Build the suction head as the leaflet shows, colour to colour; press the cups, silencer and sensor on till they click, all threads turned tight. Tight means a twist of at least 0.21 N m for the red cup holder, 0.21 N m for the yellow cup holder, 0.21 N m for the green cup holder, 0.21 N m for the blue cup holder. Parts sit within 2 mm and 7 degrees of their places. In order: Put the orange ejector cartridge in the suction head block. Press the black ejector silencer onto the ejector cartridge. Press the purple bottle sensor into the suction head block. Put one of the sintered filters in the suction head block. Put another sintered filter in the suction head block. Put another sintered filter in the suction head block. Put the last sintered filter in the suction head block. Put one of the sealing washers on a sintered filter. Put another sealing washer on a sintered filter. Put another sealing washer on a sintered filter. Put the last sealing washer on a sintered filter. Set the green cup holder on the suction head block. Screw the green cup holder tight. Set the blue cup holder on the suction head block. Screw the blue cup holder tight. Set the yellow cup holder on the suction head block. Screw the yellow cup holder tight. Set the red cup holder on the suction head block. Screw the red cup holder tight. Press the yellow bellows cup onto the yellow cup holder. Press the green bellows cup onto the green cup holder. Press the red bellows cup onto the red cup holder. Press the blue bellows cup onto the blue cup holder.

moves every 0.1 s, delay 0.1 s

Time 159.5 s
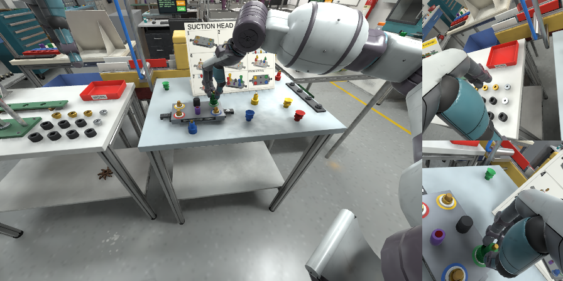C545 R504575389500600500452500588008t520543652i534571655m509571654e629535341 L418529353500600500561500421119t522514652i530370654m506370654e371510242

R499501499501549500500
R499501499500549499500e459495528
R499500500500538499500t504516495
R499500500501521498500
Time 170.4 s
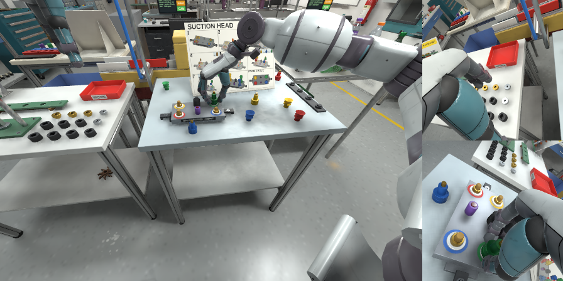C545 R504580389501600500400501509022t520536653i534577655m509579654e630537340 L418529353500600500561500421119t522514652i530370654m506370654e371510242

R500500501501525500500
R500500502501525500500
R501500502500525500500
R501500502501525501500
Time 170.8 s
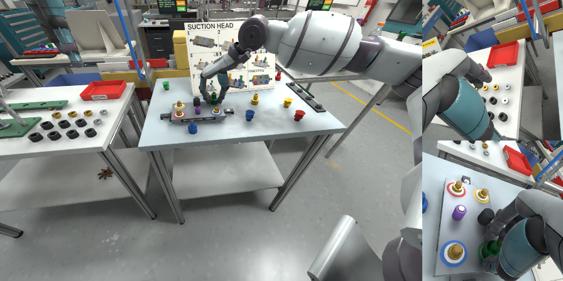C545 R504580389501600499409501541020t517537653i535576654m508579654e632537338 L418529353500600500561500421119t522514652i530370654m506370654e371510242

R501500502501525501500t509532488
R501499502501525500500e499495502
R501499502501525499500t512532489
R500499502501526500500
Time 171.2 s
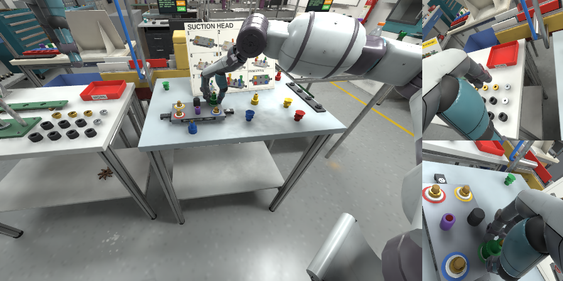C545 R504580389500600500427500569019t515538652i535576654m508578654e632536338 L418529353500600500561500421119t522514652i530370654m506370654e371510242

R501499502501525500500
R501499502501517500500t514532488
hold
Rt516532488
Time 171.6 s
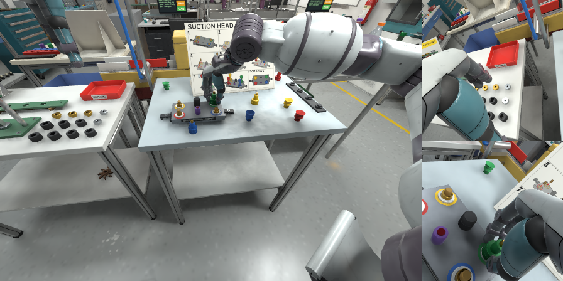C545 R503580389500600500444500583019t514538652i535575654m508579654e631536339 L418529353500600500561500421119t522514652i530370654m506370654e371510242

hold
Rt517532488
R502499502500507499500
R502499502500516499500
R502499502500519500500t517532488i496485494
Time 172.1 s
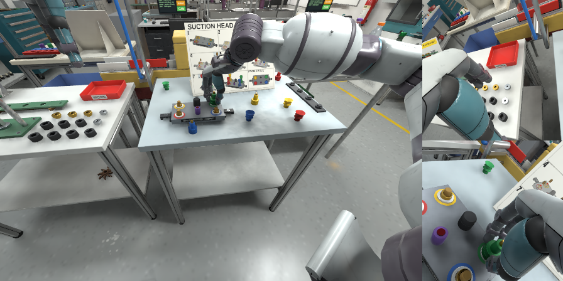C545 R503580389500600500448500585019t515538652i535575654m508579654e629536341 L418529353500600500561500421119t522514652i530370654m506370654e371510242

R502499502500513500500
Rt518533488m500483493
hold
Rt519533487i496485494
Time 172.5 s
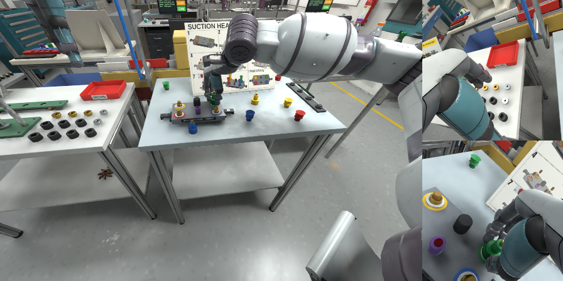C545 R503580389500600500459500591019t515538652i535575654m509579654e628536342 L418529353500600500561500421119t522514652i530370654m506370654e371510242

Rt515525492i497488496m499487495
Rt505509498i499496498m499495498
Rt499500500i499500500m499500500
Rt500499500i499501500m500501500
R502500501
Rt501500500i500501500m500501500
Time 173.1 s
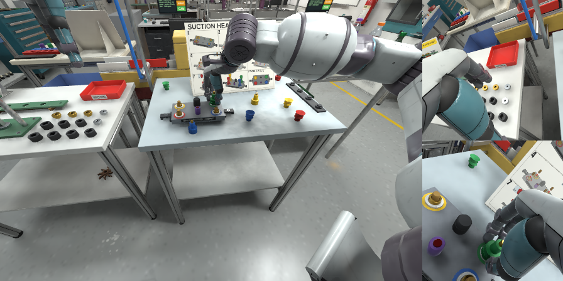C545 R504580389500600500460500592024t515535653i535577654m509581655e628536342 L418529353500600500561500421119t522514652i530370654m506370654e371510242

Rt501498500i500502500m500503500
Rt502494500i499507500m500506500
Rt504492500i499510499m500508500
R500500500t504495501i498509500m500505500
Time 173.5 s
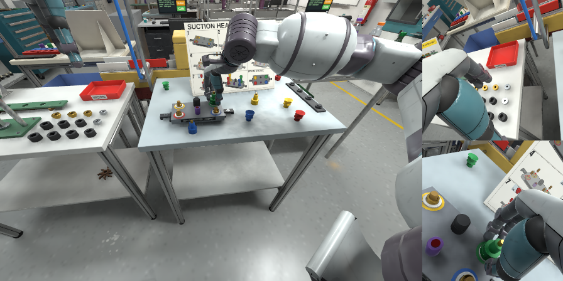C545 R504580389500600500461500592032t516531653i535583655m509585655e628536342 L418529353500600500561500421119t522514652i530370654m506370654e371510242

Rt504498500i499504500m500501500
Ri499500501
R500499500
R500492500i500499500
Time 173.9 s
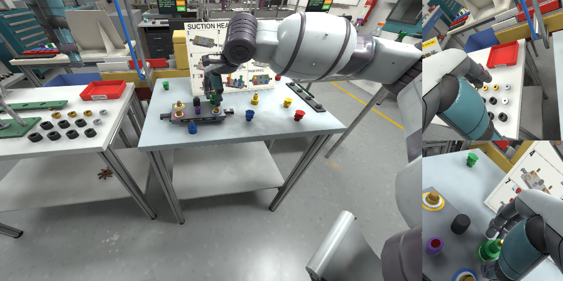C545 R504580390500600500461500592040t521528653i534589655m509588655e628536342 L418529353500600500561500421119t522514652i530370654m506370654e371510242

R500484500
R499475500500497500500
R499470499500494500500
R497471494500489500500
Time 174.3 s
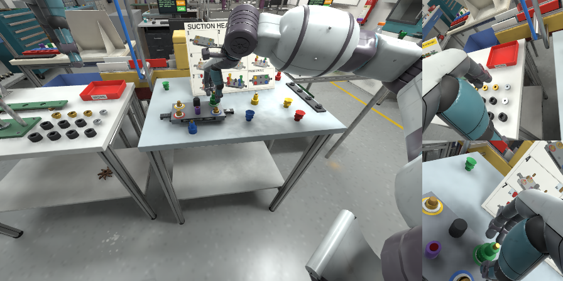C545 R504573389500600500459500591039t521528653i534588655m509588655e627535342 L418529353500600500561500421119t522514652i530370654m506370654e371510242

R494478488500485500500
R490487483500482500500
R488493479500482500500
R487499477499482500500
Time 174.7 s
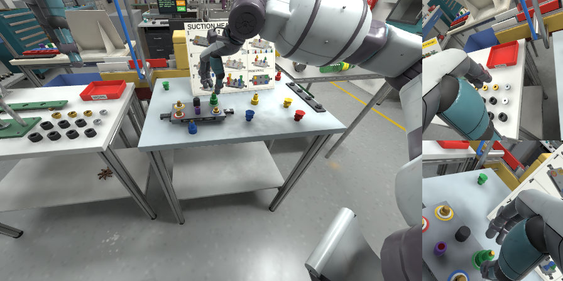C545 R501565384501600501441500580039t521528653i534588655m509588655e628534342 L418529353500600500561500421119t522514652i530370654m506370654e371510242

R487502476499482500500
R487505477499482500500e501498500
R488506477499482500500
R487506477499482501500
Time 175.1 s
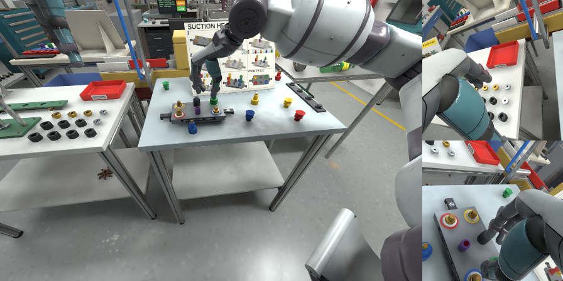C545 R496566375501600501423500563039t521528653i534588655m509588655e628534342 L418529353500600500561500421119t522514652i530370654m506370654e371510242

R487506477499482501500
R487506477500482500500
R488507477500482500500
R487507477499482500500
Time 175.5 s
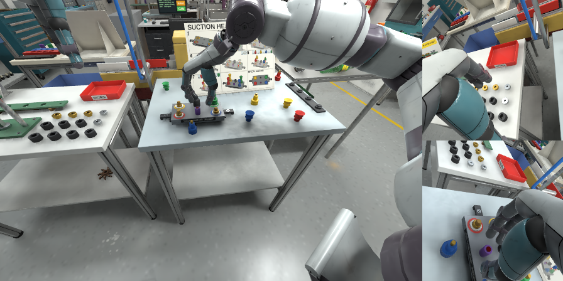C545 R491569366501600501409500542039t521528653i534588655m509588655e626535343 L418529353500600500561500421119t522514652i530370654m506370654e371510242

R488507478499482500500
R489508481499484500500
R491509484499487500500
R494509489499491500500
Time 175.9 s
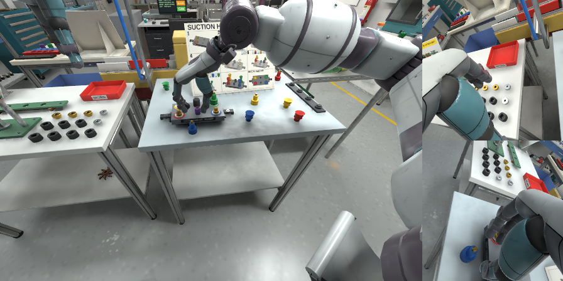C545 R486572357501600501402501520039t521528653i534588655m509588655e623536345 L418529353500600500561500421119t522514652i530370654m506370654e371510242

R496508493499495500500e498498502
hold
R500501499500499501500
R500500500
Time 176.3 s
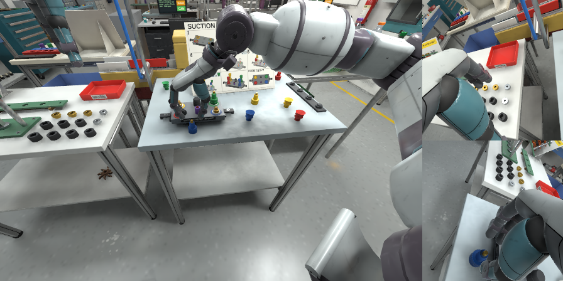C545 R485573355501600500401501513039t521528653i534588655m509588655e623534345 L418528353500600500561500421119t522514652i530370654m506370654e371510242

hold
hold
R500506500t500502501i500497500m500496500
R500512500t500504501i500495500
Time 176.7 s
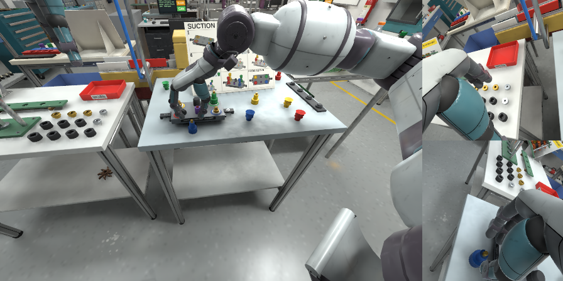C545 R485574355500600500401500513039t521528653i534588655m509587655e623534345 L418528353500600500561500421119t522514652i530370654m506370654e371510242

R500519500t500504500i500496500
R500521500t500503499m500498499
R500517500t501508498i500496499m500496499
R500511499t500501500i500499500m499500500
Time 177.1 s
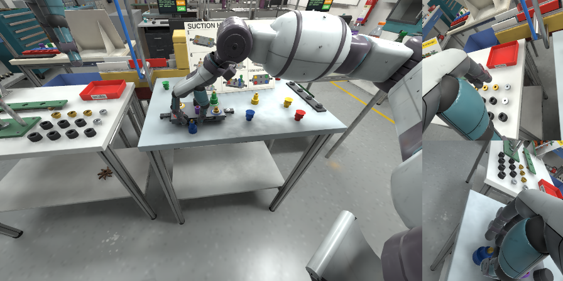C545 R485581355500600500401500513031t521532653i534583655m509583654e624536345 L418528353500600500561500421119t522514652i530370654m506370654e371510242

R500505500i500501500m500501500
Rm500502501
Ri500501500
hold
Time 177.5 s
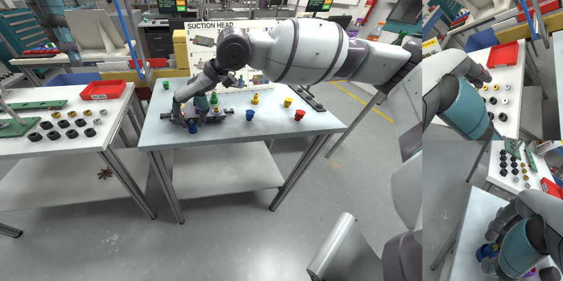C545 R485583355500600500401500513030t521533653i534583654m509584655e624537345 L418528353500600500561500421119t522514652i530370654m506370654e371510242

hold
Rt500503500i500497500m500496500
Rt500505500i500496500m500494500
Ri500496500
Rt500504500i500496500m500494499
Rt500504500i500496500m500494500
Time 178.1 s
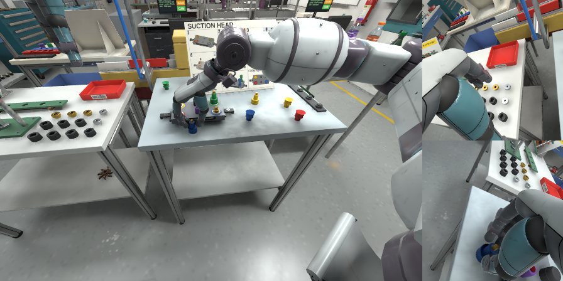C545 R485583355500600500401500513020t522538653i534579654m509577655e624537345 L418528353500600500561500421119t522514652i530370654m506370654e371510242

Ri500496500m500495500
Rt500504500i500495500m500495500
Rt500504500i500495500m500494500
Rt500499500i500495500m500499500
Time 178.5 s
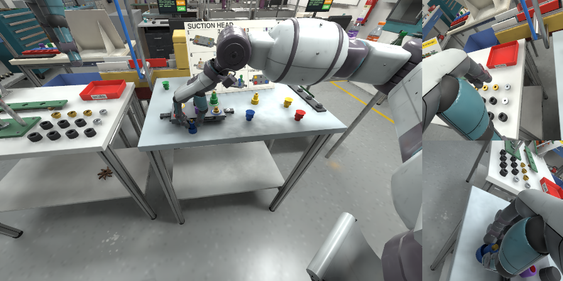C545 R485583355500600500401500513011t522541653i534573655m509572655e624537345 L418528353500600500561500421119t522514652i530370654m506370654e371510242

Rt500501500i500499500m500498499
Rt500506498i499499499m500497498
Rt500510497i499498499m500496498
R500496500t500508498
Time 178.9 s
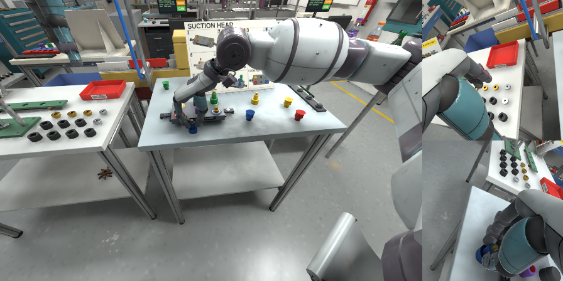C545 R485583355500600500401500513010t522541653i533573654m509571655e624537345 L418528353500600500561500421119t522514652i530370654m506370654e371510242

R500487500
R507478506
R518474516500498500500
R529472527
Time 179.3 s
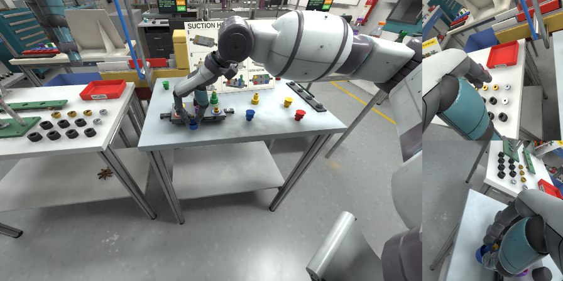C545 R488576357500600500401500512010t522542653i534573655m509571655e626535343 L418528353500600500561500421119t522514652i530370654m506370654e371510242

R536472533499497500500
R537476534t500508498m499496498
R534483531500497499500t500509498i499496499m499495498
R526494524
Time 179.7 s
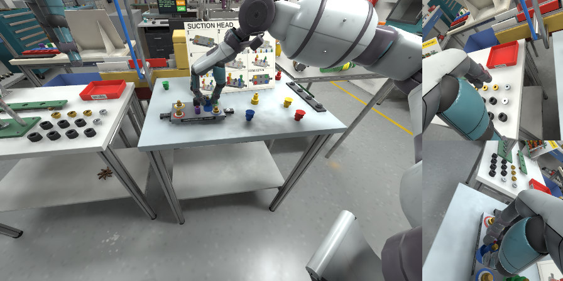C545 R501566370500600500400500508010t522542653i533573655m509571655e633535337 L418528353500600500561500421119t522514652i530370654m506370654e371510242

R516504515
R508509507t500509497
R502506502t500506498i500497498m500496498
hold
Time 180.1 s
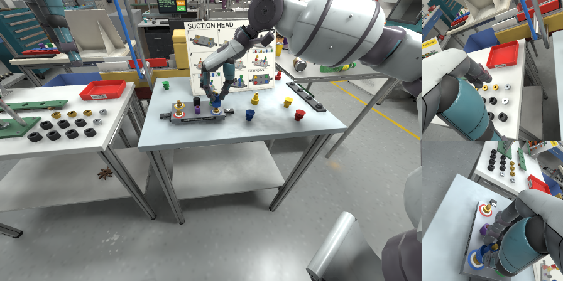C545 R506568374500600500400500507009t522542653i533573655m509571655e635535335 L418528353500600500561500421119t522514652i530370654m506370654e371510242

Ri500497499
R500500500m500497499
R500501500t500508498m500496499
R500507501t500511497i499496499m500495498
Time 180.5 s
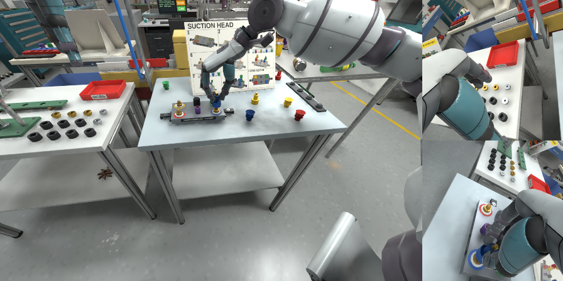C545 R506568374500600500400500507010t522542653i534572654m509571655e635535335 L418528353500600500561500421119t522514652i530370654m506370654e371510242

R500512501i499495498m499494497
R500512501t500511497m499493497
R500508500
R500505500
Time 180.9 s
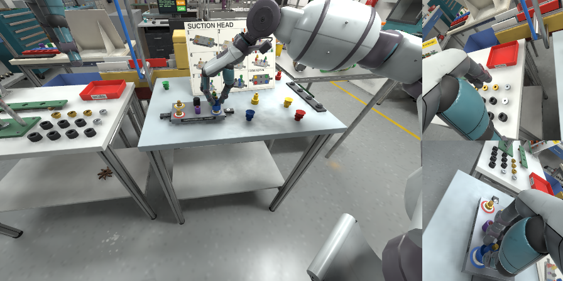C545 R506572374501600500400501507009t522542653i534572654m509571655e635536335 L418528353500600500561500421119t522514652i530370654m506370654e371510242

R500505500
R500503500500501500500
R500502500500505500500t500513497i499495499
R500502500500518500500t500514496i499494499m500493497
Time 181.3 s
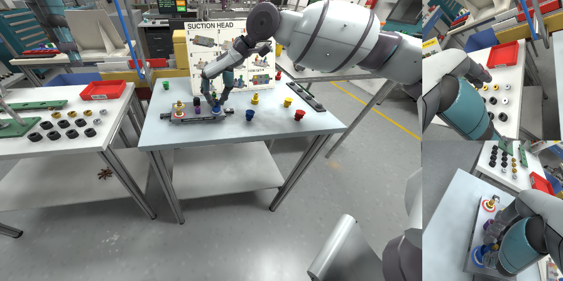C545 R506573374500600500400500510008t522542653i534572654m509570655e636536335 L418528353500600500561500421119t522514652i530370654m506370654e371510242

R501502499500530500500t501516495i499494498
R501502499500538500500t501517495i498493498m500492497
R500502499500541500500e502497499
R500502499501544500500m499491496
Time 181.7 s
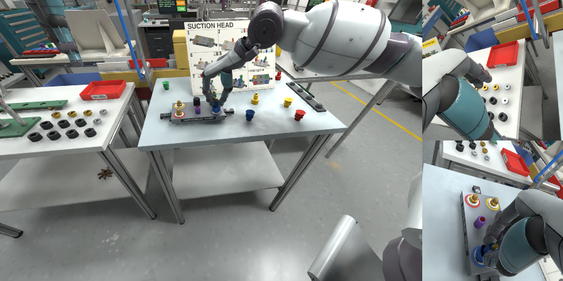C545 R506574374500600499416501554008t521543653i534572655m509571655e638536333 L418528353500600500561500421119t522514652i530370654m506370654e371510242

R500502499501545500500
R499502499501547500500e478498520 Le501501500
R499502500500548500500
R499501500501547499500
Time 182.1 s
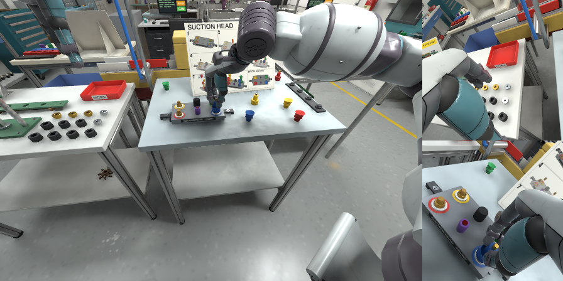C545 R506574374499600499464500593008t521543653i533572655m509571655e631535339 L418529353500600500561500421119t522514652i530370654m506370654e371510242

R499501500501543498500
R499501500501531498500
R500501500500516499500e481496512
hold
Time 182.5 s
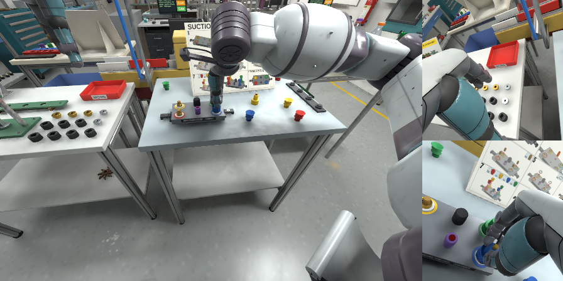C545 R506574374499600500507500600008t521543653i533572655m509571655e619535348 L418529353500600500561500421119t522514652i530370654m506370654e371510242

hold
hold
Rt501511496i499495498m500494497
Rt500503499i500499499m500498499
Rt500499500i500501500m500501500
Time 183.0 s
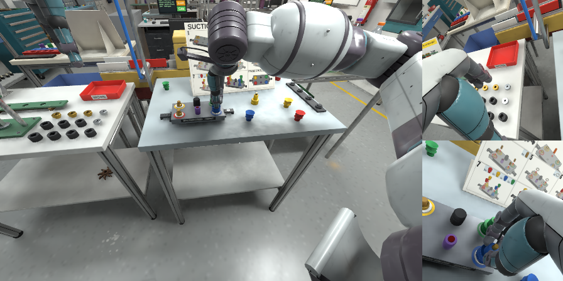C545 R506574374500600500507500600010t521542653i534573654m509571655e619534348 L418529353500600500561500421119t522514652i530370654m506370654e371510242

hold
Rt500499500i500501500m500501500
Ri500501500m500501500
Rt500497500i500504500m500504500
Rt500494500i499507500m500508500
hold
Rt501498500i500503500m500504500
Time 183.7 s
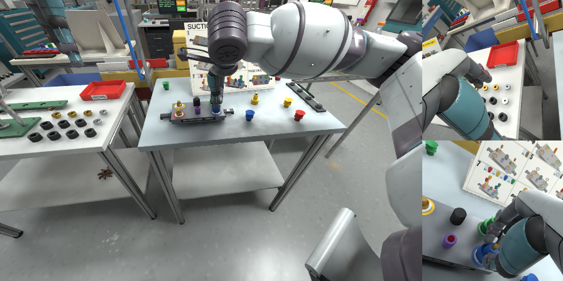C545 R506574374500600500507500600021t521537653i533578655m509578655e619534348 L418529353500600500561500421119t522514652i530370654m506370654e371510242

R500500500500496500500i501500500
R500500500500480500500m500499500
R500499500500464500500i500499500
R502499500500454500500
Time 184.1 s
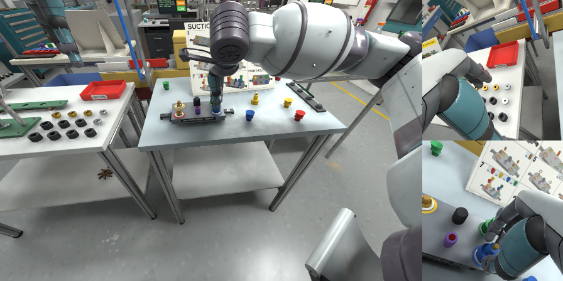C545 R506574374501600500491500600023t521536653i534580655m509580655e625535344 L418529353500600500561500421119t522514652i530370654m506370654e371510242

R502499500500451501500
R501499501500452501500
R500500501499454502500
R500500501499456502500
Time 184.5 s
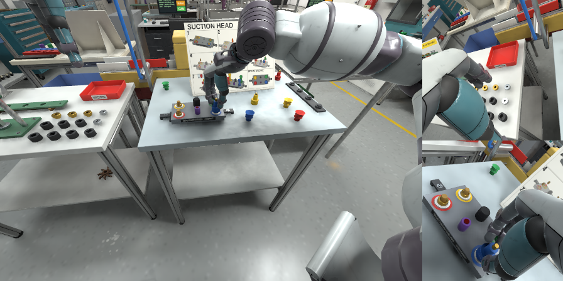C545 R506574374502600501432501573022t521536653i533579655m509579655e636536334 L418528353500600500561500421119t522514652i530370654m506370654e371510242

R501500502499457502500
R501500501499457501500
R500500501499457501500
R499500501499456500500e485499515
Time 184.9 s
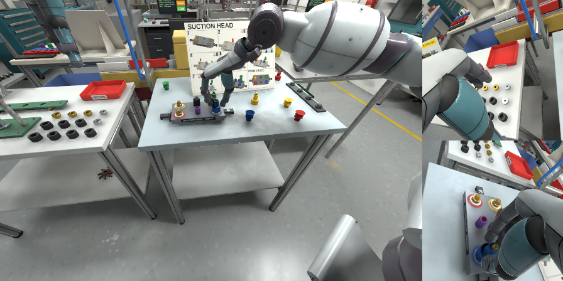C545 R506574374501600501403501523022t521536653i533579655m509579655e637536334 L418529353500600500561500421119t522514652i530370654m506370654e371510242

R499500501498456500500
R499499501498452500500
R499501501498448499500e461501531
R498501501499445499500
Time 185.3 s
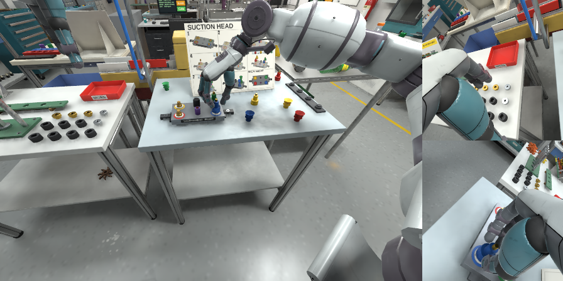C545 R506574374500600501408500461022t522536653i533579655m509579655e626537343 L418529353500600500561500421119t522514652i530370654m506370654e371511242

R498500501499443499500
R498499500499445499500e448501531
R498499499499450498500
R498499499499465498500
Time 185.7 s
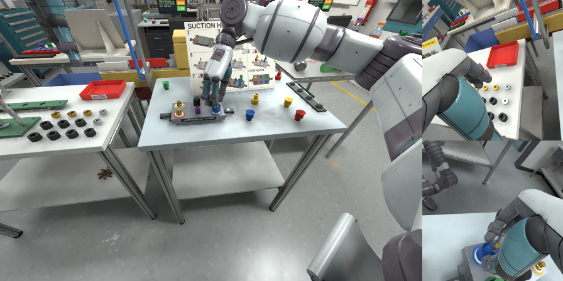C545 R506573375499600500460500408022t522536653i533579655m509579655e609536354 L418528353500600500561500421119t522514652i530370654m506370654e371510242

R499500499500483498500
R500500500
R501500500500499499500
hold
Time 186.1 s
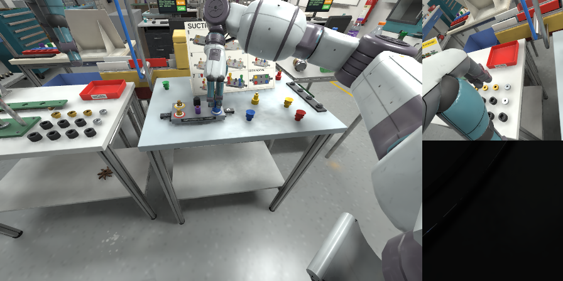C545 R506573375500600500481500402022t522536653i533579655m509579655e604537356 L418528353500600500561500421119t522514652i530370654m506370654e371510242

hold
hold
Rt500501500i500499500m500499500
Rt500505500i500496500m500495500
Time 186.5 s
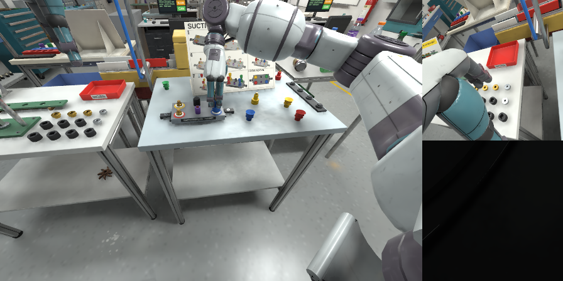C545 R506573375500600500482500402022t522536653i533579655m509579655e604537356 L418528353500600500561500421119t522514652i530370654m506370654e371510242

Rt500505500i500495500m500494500
Rt500505500i500495500m500494500
Rt500505500i500495500m500496500
Rt500507498i500497499m500497498
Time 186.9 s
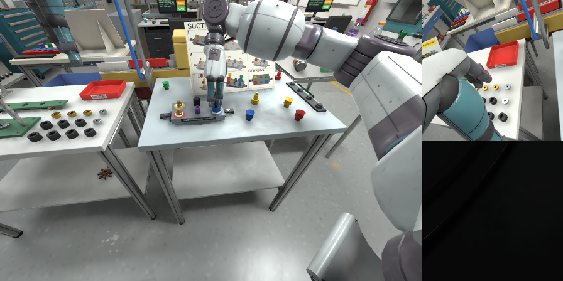C545 R506573375500600500482500402011t522541654i534573655m509573655e604537356 L418528353500600500561500421119t522514652i530370654m506370654e371510242

Rt501516495i499493497m500493496
Rt502520492i498492496m500491495
R500500500500501500500t502517494m500492496
R500500499500513500500i499492498m499491497
R500500499500530500500t501516495e528497486
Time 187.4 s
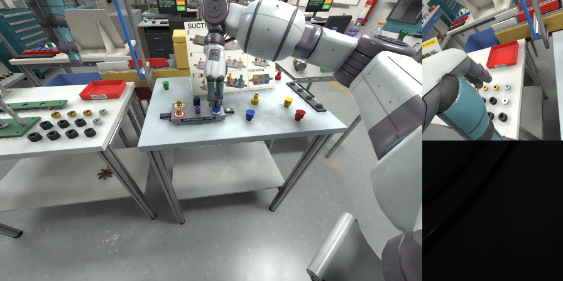C545 R506573375500600500481500402009t522543653i533573654m509572654e605537356 L418528353500600500561500421119t522514652i530370654m506370654e371510242

R500500499501545500500t501517495
R500500499501553501500t501518494i498492497
R501500499501557501500t502519494
R501500499500557502500
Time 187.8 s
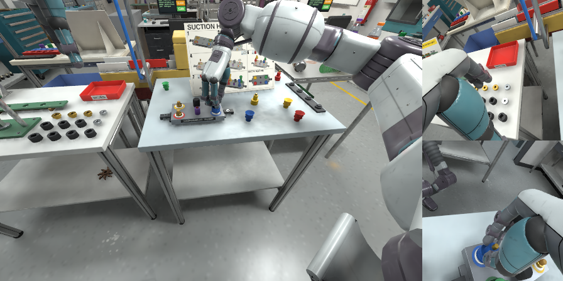C545 R505574375502600500427501431007t521543653i534571654m508570654e621537346 L418529353500600500561500421119t522514652i530370654m506370654e370510242

R500500499500553502500
R500500499501549502500t502517495i498493498m500494497
R500500499501546502500t502516495i498494498
R499500499501544502500t502515495
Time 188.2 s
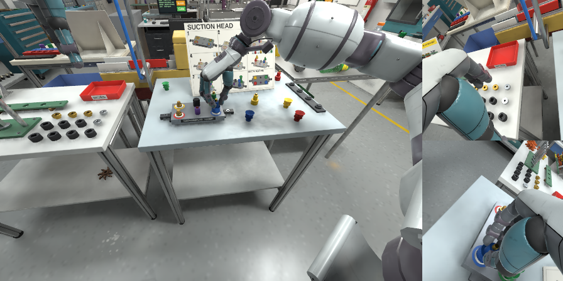C545 R506574374502600500400502496008t521543653i534572654m508571654e635536336 L418529353500600500561500421119t522514652i530370654m506370654e370510242

R499500499501543501500i499494498m500494497
R499500499501543501500t503514495
R499500499501543501500
R499500499501543500500t503515495
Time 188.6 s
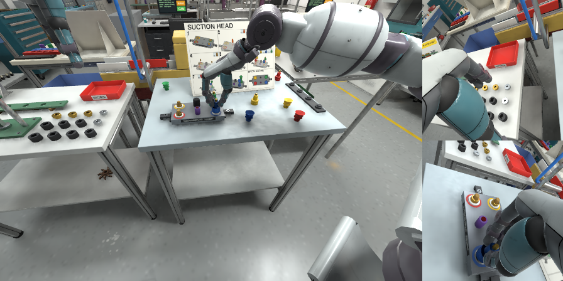C545 R506574374500600499415501553008t521543653i534572654m509571654e638536333 L418529353500600500561500421119t522514652i530370654m506370654e371510242

R499500499501544500500t503516495i498493498m500493497e484497516
R498500500501547500500t503517495m500492497
R498500500501549500500t504518494i498492497
R498500500501549499500e457495534
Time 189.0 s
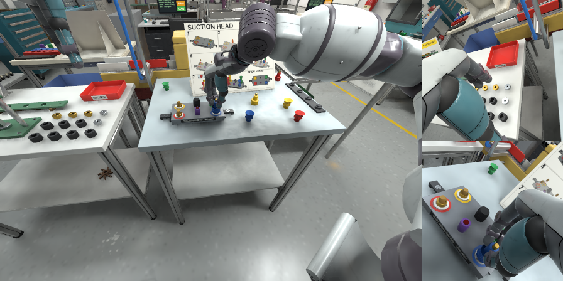C545 R506575374499600499462500592008t521543653i534572654m509571654e629536341 L418529353500600500561500421119t522514652i530370654m506370654e370510242

R498500500501541498500t504517495i498493498
R499500500501524498500t504516495
R499500500
Rt504515495i499494497m499493496
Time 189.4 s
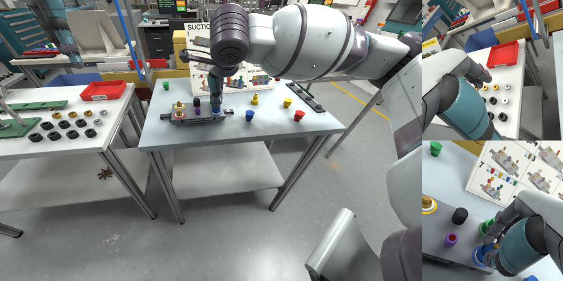C545 R506575374500600500507500600008t521543653i533572655m509571654e619534348 L418529353500600500561500421119t522514652i530370654m506370654e371510242

Rm499494497
Rt503513496i499495498
Rt503511497m500495498
Rt502507498i499497499m500497499
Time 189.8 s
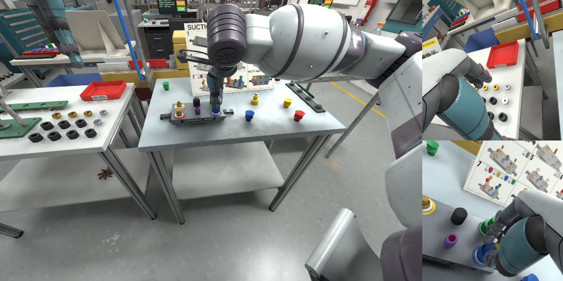C545 R505575374500600500507500600008t521544653i534572654m508571654e618534348 L418529353500600500561500421119t522514652i530370654m506370654e371510242

R500500500500499500500t500501500i500499500m500499500
R500500500500498500500t500499500i500500499m500501500
R500500500500496500500i500501500
R500500500499495500500
